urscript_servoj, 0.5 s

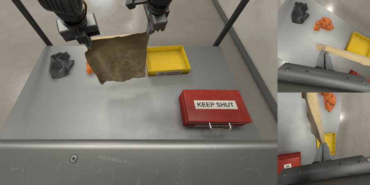R joints 119 9 -111 96 -63 6 72, 592 -43 392, 36 11 -93, 89 27 38, 2. L joints 134 19 -128 122 -59 4 -156, 516 194 391, 36 10 -93, 30 -95 2, 3. Torso joints 847. Base. Head 0 61. Camera 116 0 725, 48 0 -87, 0 -100 0
servoj([2.0815, 0.1541, -1.9392, 1.6757, -1.1007, 0.1086, 1.2560]) # right
rq_move(250) # right
servoj([2.3444, 0.3259, -2.2284, 2.1373, -1.0339, 0.0781, -2.7276]) # left
rq_move(249) # left
set_torso([0.847])
set_base([0.000, 0.000, 0.0000])
set_head([0.0009, 1.0649])

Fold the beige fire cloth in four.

servoj([2.0382, 0.1926, -1.9725, 1.8136, -1.0805, 0.0896, 1.3026]) # right
rq_move(255) # right
servoj([2.2715, 0.3009, -2.2199, 2.2502, -1.0171, 0.0430, -2.5923]) # left
rq_move(255) # left
set_base([0.000, 0.000, 0.0001])
